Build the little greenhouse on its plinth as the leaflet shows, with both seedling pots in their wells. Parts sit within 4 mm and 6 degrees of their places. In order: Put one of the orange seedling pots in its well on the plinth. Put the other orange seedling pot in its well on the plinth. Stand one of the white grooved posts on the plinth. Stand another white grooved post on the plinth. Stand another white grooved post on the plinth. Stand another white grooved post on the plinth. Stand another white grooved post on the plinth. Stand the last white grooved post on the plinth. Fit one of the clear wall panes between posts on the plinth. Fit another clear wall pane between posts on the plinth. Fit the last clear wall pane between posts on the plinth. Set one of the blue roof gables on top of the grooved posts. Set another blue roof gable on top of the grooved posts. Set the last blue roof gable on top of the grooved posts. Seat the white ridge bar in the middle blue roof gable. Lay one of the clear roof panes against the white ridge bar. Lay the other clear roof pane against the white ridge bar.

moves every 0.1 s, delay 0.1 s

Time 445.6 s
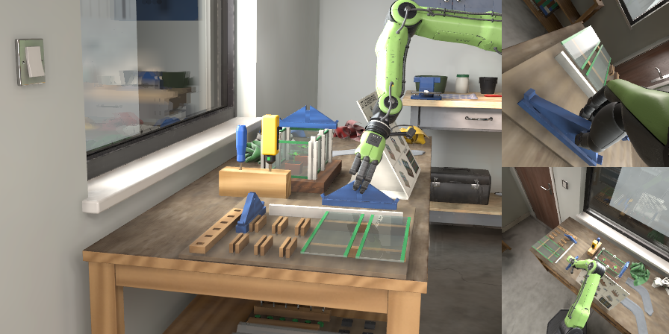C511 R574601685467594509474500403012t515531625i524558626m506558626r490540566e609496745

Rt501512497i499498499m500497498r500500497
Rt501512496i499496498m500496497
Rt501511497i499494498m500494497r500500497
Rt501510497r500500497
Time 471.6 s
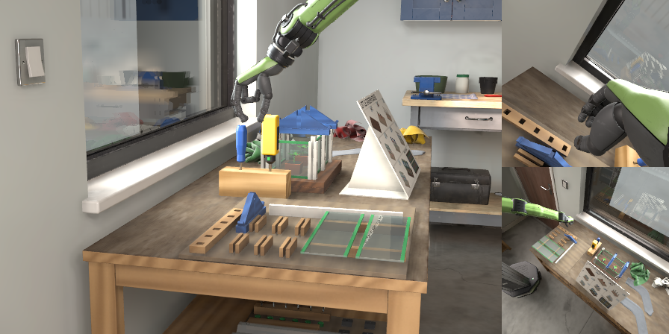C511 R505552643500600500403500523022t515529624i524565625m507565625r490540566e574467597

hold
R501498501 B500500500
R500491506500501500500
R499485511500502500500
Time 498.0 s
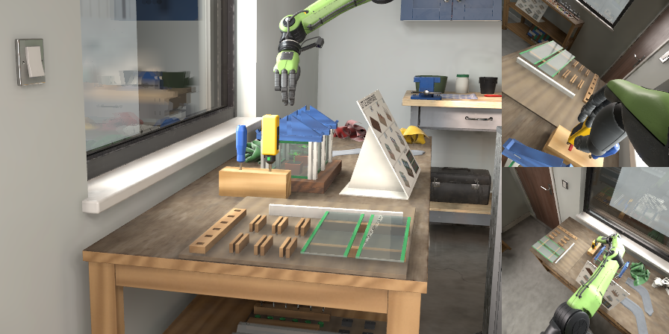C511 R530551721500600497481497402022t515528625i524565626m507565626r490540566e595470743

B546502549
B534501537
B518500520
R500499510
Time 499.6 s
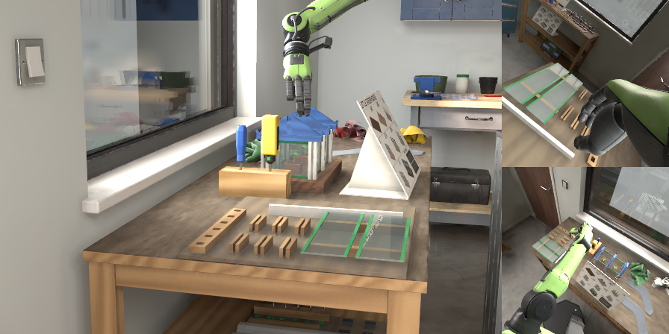C511 R538551669508600497488498401024t515527625i524566626m507566626r490540566e593468711

R516498470500508490500
R511498481500506494500
R505499491500503497500
R502499497
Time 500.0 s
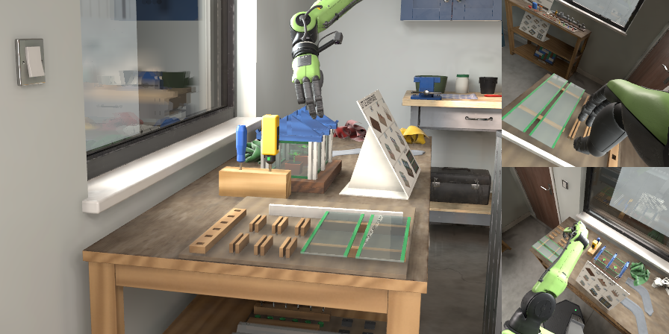C511 R544550658520598496477500403026t514526625i524567626m507567626r490540566e593465708

hold
hold
hold
R500503500
R500508500e500508501
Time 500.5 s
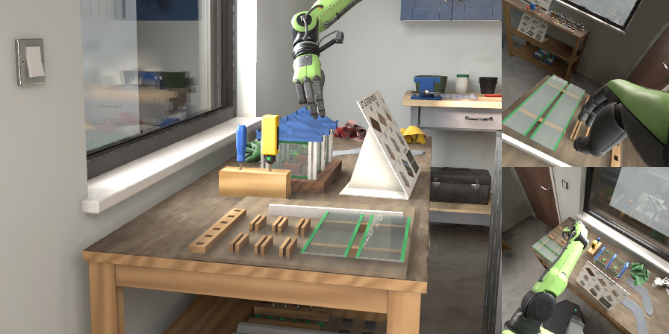C511 R544550657520598496477500403026t514526625i524567626m507567626r490540566e593466708

R500513500e500514500
R500518500e500519500
R500523500e500522501
R500527499e500524502
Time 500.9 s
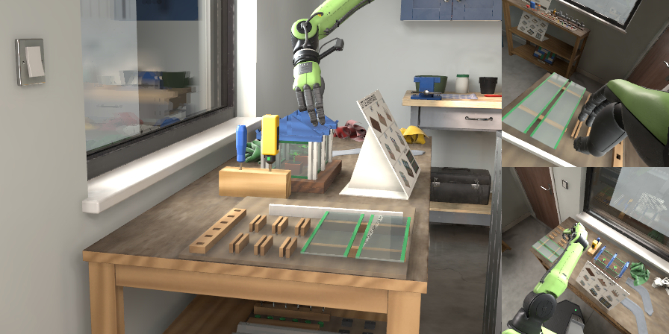C511 R544557657520598496477500403026t514526625i524567626m507567626r490540566e593473708

R500527499e500524502
R499525500e500524502
R499523500e500523501
R499523500e500523501
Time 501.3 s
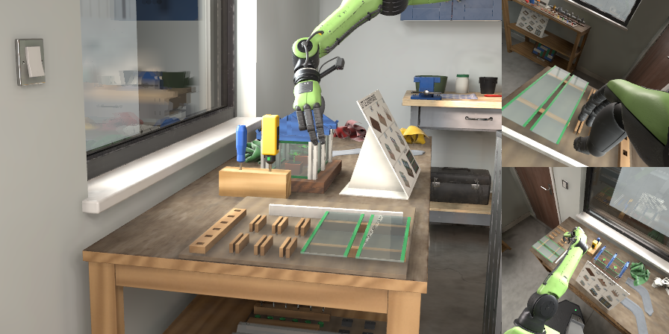C511 R544568657519598495477500403026t514526625i524567626m507567626r490540566e593484709

R499523499e500523501
R499523499e500523500
R499522499e500522500
R499523500e500523501
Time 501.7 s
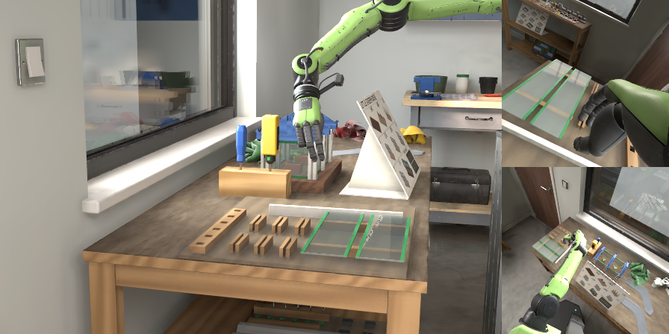C511 R544578657519598495477500403026t514526625i524567626m507567626r490540566e593494708

R499524500e500523501
R500525500e500523501
R500523499e500523501
R499523500e500523500
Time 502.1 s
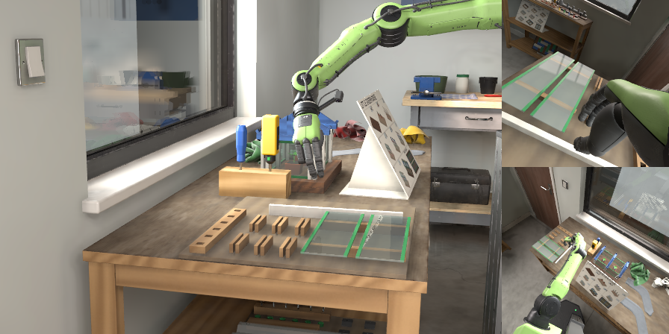C511 R544587657519598495477500403026t514526625i524567626m507567626r490540566e593501709

R499522500e500523500
R499521499e500522500
R499519499e500521499
R499514500e500517499
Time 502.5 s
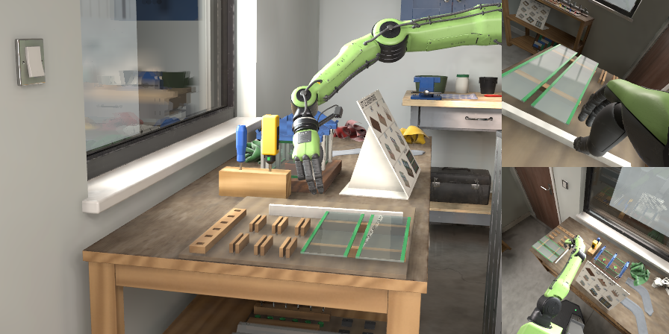C511 R544598657520598495477500403026t514526625i524567626m507567626r490540566e593513708

R500508500e500510500
hold
hold
hold
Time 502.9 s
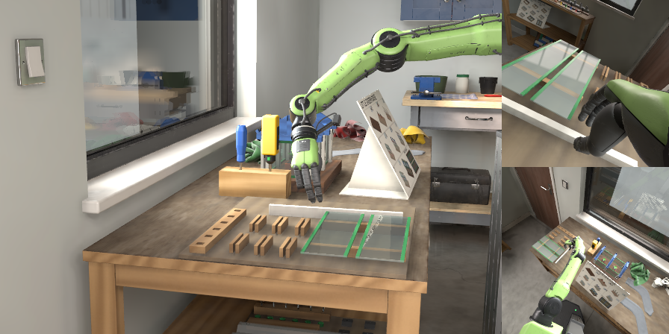C511 R544601657520598496477500403026t514526625i524567626m507567626r490540566e593516708

hold
hold
R501504500e500504500
R501511500e500512500
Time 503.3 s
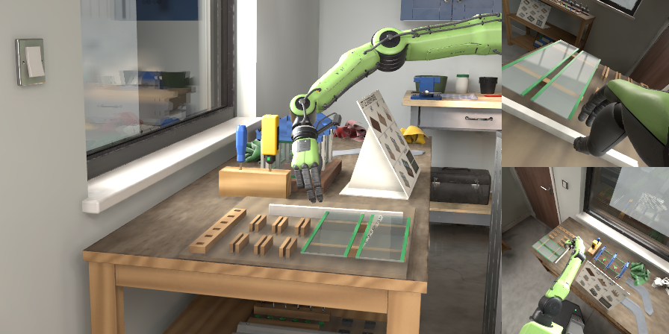C511 R544601657520598496477500403026t514526625i524567626m507567626r490540566e593516708

R500519500e500519501
R499522500e500523500
R499519500e500520500
R500511500e500513500
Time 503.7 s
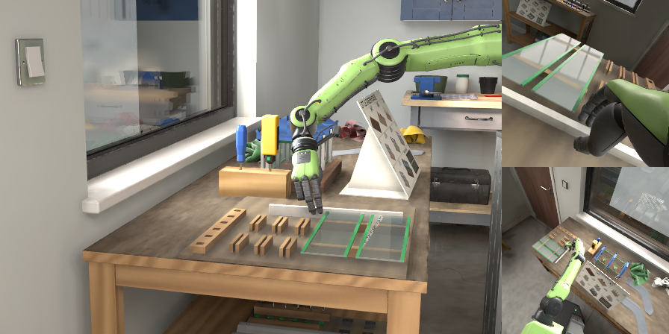C511 R544610657520598496477500403026t514526625i524567626m507567626r490540566e593525708

hold
hold
R501500500
hold
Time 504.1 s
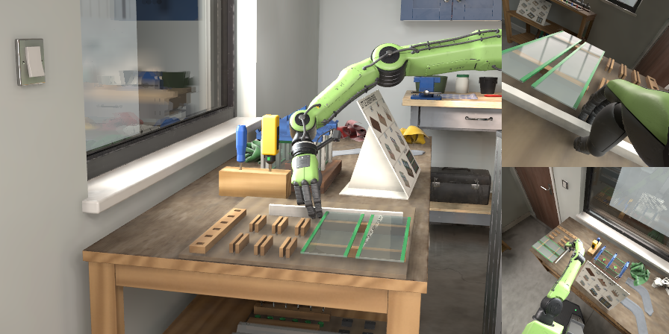C511 R544611657520598496477500403026t514526625i524567626m507567626r490540566e593526708

hold
Rt501507500i500494500m500494500
hold
Ri500494500m500494500
Rt500505500i500493500m500494500
Rt500505500i500494500m500494500
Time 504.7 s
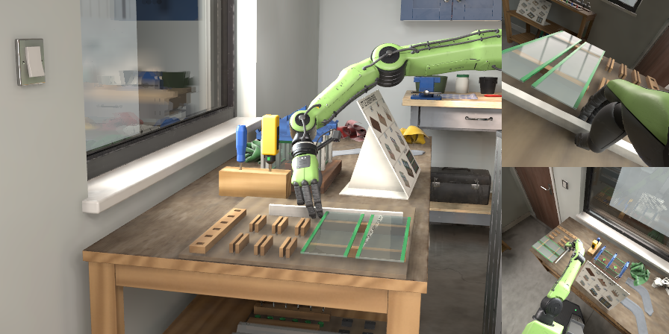C511 R544611657520598496477500403013t516533625i524561626m507561626r490540566e593526708

Rt499505500i500493500m500494500
Rt500504499i499497499m499498499
Rt501510496i499495497m499496497r500500498
Rt501517494i498493497m499493496r500500497
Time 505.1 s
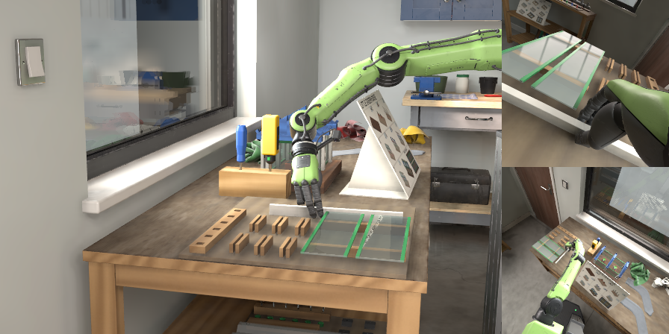C511 R544610657520598496477500403009t515534625i524557626m506558626r490540566e593526708

Rt502518494i498492497m500492496
Ri498491497r500500497
Rr500500497
hold
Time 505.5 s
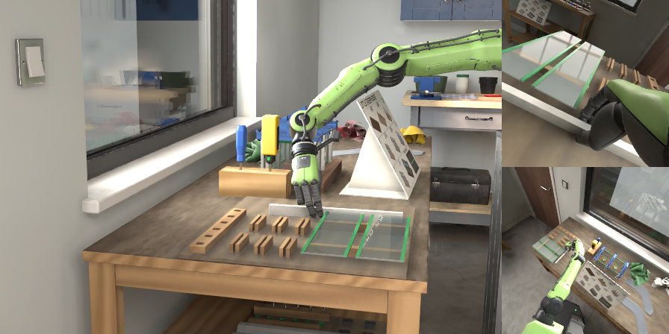C511 R544611657520598496477500403007t515535625i524557626m507557626r490540562e593526708

Rr500501497
hold
Rr500498501
Rr500499501
Rr500499502
Rr500499501
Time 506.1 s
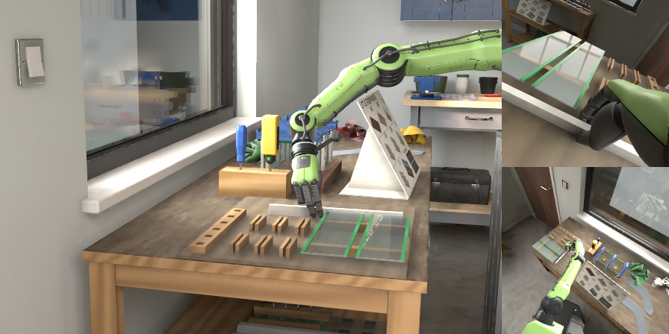C511 R544611657520598496477500403007t515535625i524557626m507557626r490540560e593526708

hold
Rr500498501
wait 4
R500499500
R500496500e500497500
R500491500e500492500
R501486500e500486500
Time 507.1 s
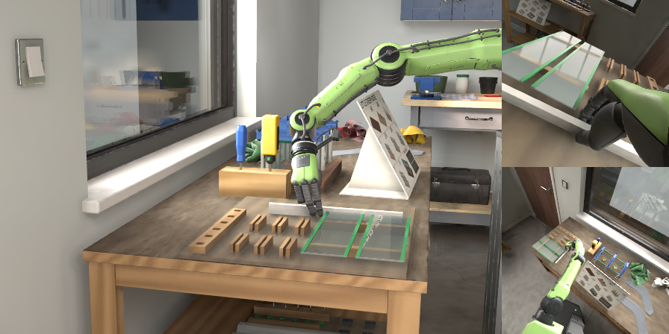C511 R544609657520598496477500403007t515535625i524557626m507557626r490537562e593524708

R501481500e500482501
R501477500e500479500
R501474500e500477499
R501472500e500477499
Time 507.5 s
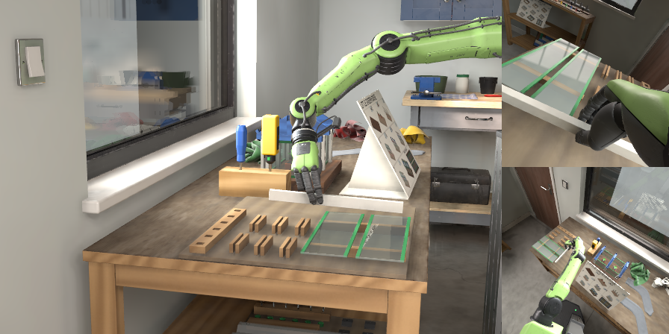C511 R544599657520598496478500403007t515535625i524557626m507557626r490537562e593515708

R501473501e500477499
R501474501e500478500
R502476501e500478500
R502477500e500478500
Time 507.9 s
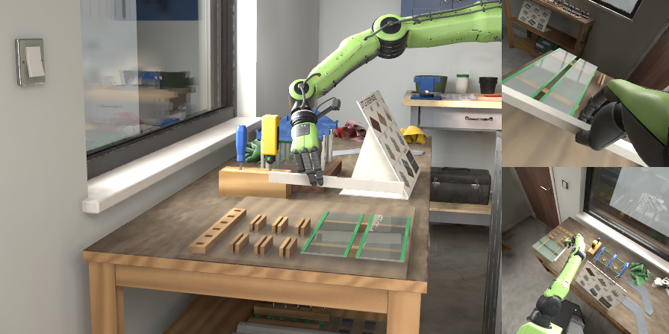C511 R544589657521598496478500402007t515535625i524557626m507557626r490537562e593505707

R502477500e500479500
R501477501e500478500
R501475501e500478500
R502475501e500478500
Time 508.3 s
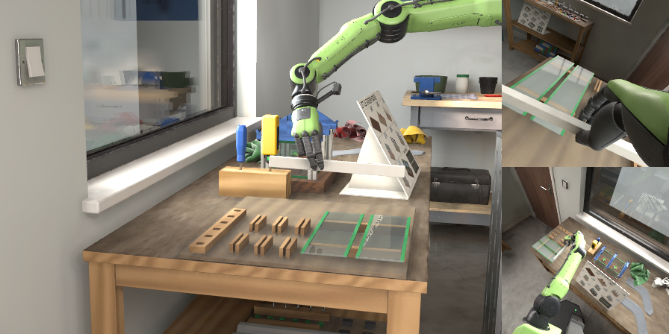C511 R544579657521598496478500402007t515535625i524557626m507557626r490537562e593495708

R502475500e500478500
R502477500e500478500
R502476500e500478500
R501476501e500478500
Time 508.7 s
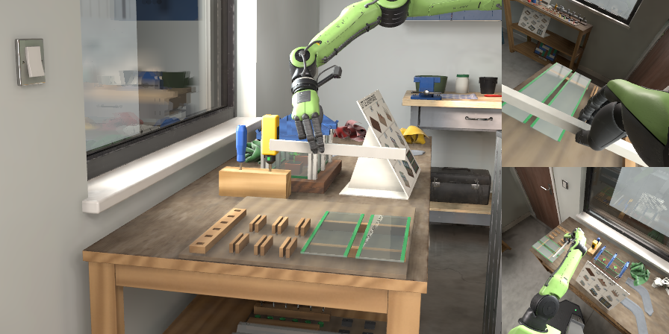C511 R544569657521598496478500402007t515535625i524557626m507557626r490537562e593485707

R501476501e500478500
R502476501e500478500
R502476500e500478500
R501476500e500478500
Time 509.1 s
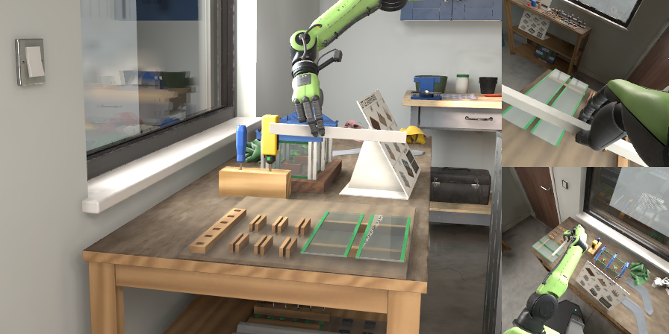C511 R544559657521598496478500402007t515535625i524557626m507557626r490537562e593475708

R501477500e500478500
R502480500e500479501
R502484501e500482502
R501489501e500489501
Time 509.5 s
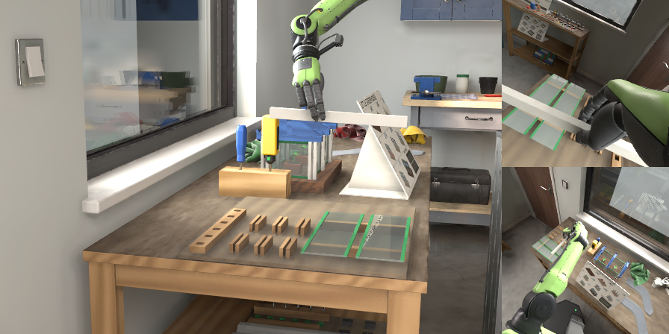C511 R544550657520598496477500403007t515535625i524557626m507557626r490537562e593466708

R500494500e500495500
R500498499
hold
hold
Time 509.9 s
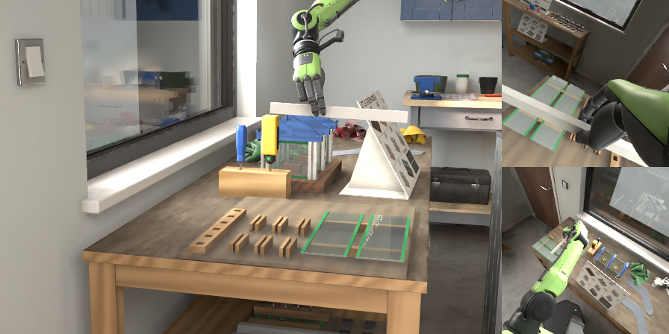C511 R544549657520598496477500403007t515535625i524557626m507557626r490537562e593464708

hold
R500498501500501500500
R495497503500504499500
R490495505501508498500
R485493507502512497500
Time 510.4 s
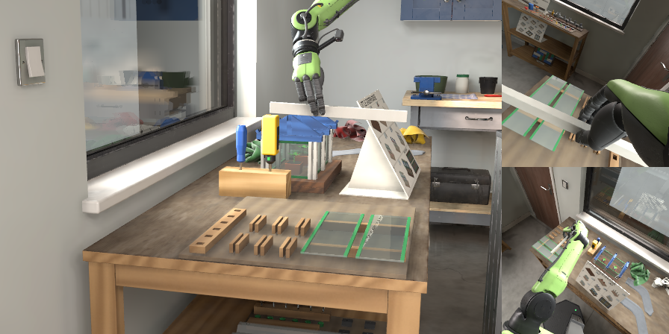C511 R543549658521598495473501404007t515535625i524557626m507557626r490537562e593464708

R483491509502514497500
R483490509502514497500
R485490508501513497500
R488493505501510498500
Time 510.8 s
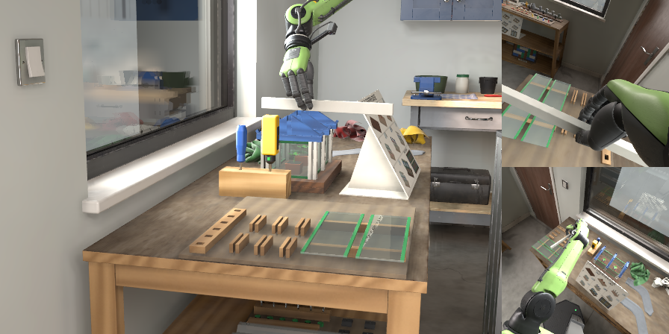C511 R536545662524597493455505411007t515535625i524557626m507557626r490537562e593464708

R492495504501506499500
R496497502500503500500
R499499501500501500500
hold
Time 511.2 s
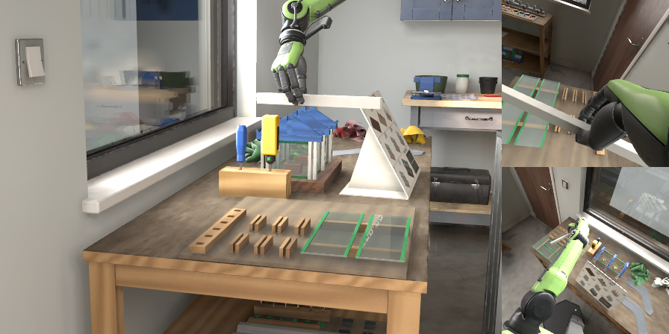C511 R533543663525596492448506415007t515535625i524557626m507557626r490537562e593464707

hold
B501500499
B507500493
B519500481
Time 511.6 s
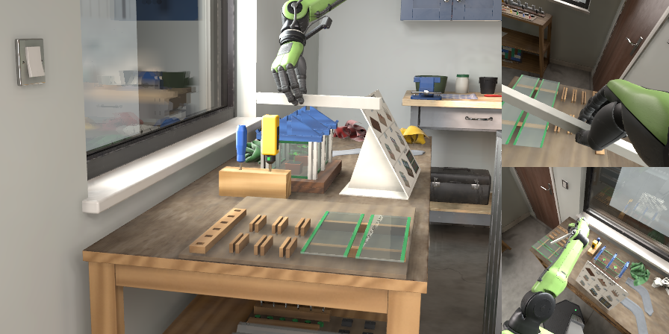C511 R532543664525596492447506415007t515535625i524557626m507557626r490537562e592463708

B533499469
R500501497 B545499460
R500501496 B554498452
R500500498 B560498444
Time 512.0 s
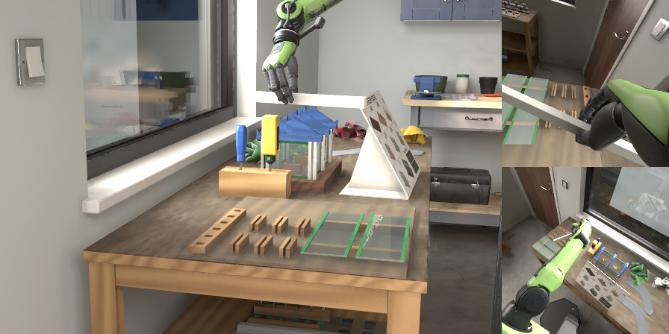C511 R525543670524596488437506423007t515535625i524557626m507557626r490537562e590464706

B562497440
R499500502 B561497439
B556497443
B548498453
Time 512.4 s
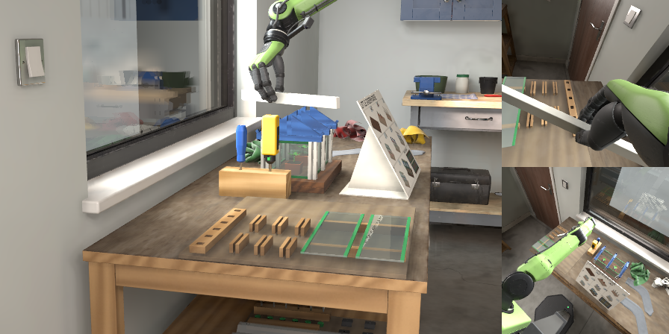C511 R516543680521596485424506435007t515535625i524557626m507557626r490537562e587464703

B537499464
R501499500 B524499476
B511500487
R502498501 B502500490
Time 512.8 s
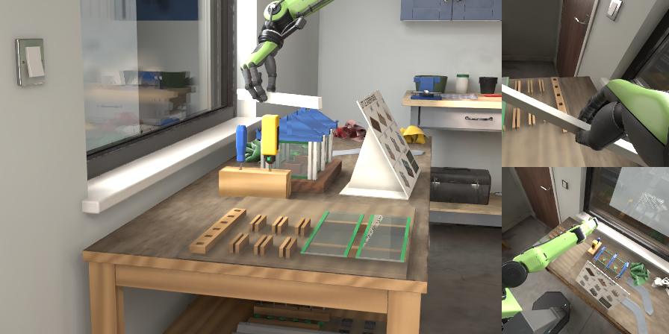C511 R513544683520596483419507441007t515535625i524557626m507557626r490537562e586464702

B499500479
R501499502 B499500462
R500500503 B499500448
B500500438
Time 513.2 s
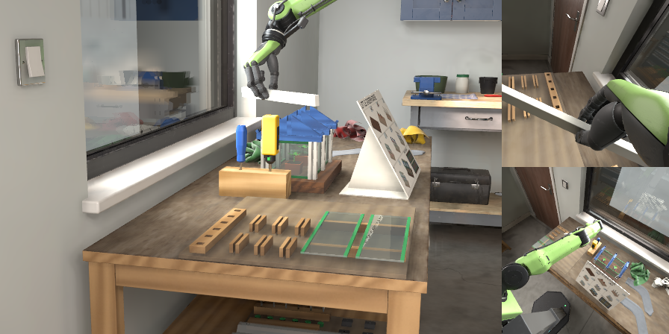C511 R515543698519597482415507447007t515535625i524557626m507557626r490537562e587463708

R501500502 B500500431
B500500428
B500500426
B500500429
